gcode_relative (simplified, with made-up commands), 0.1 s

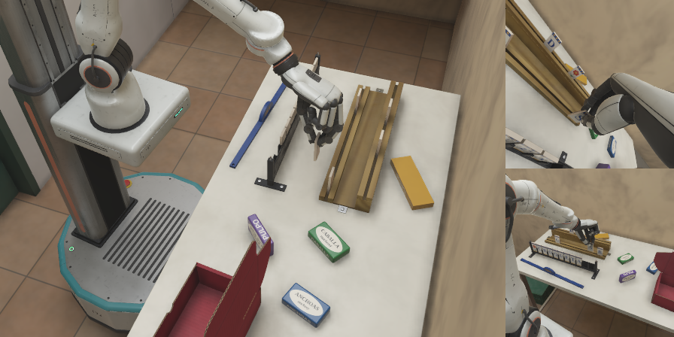R 634 83 138, 16 -32 -93, 98 16 11, 1, tips 22 53 176, 34 76 178, 9 76 178, -14 57 87, -30 57 79. Base. Camera 934 -836 1118, -31 58 -75, 89 45 -2

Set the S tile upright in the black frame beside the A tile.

G91 G1 X-19.6 Y-5.8 Z4.7 A0.0 B0.0 C0.0 S0.0
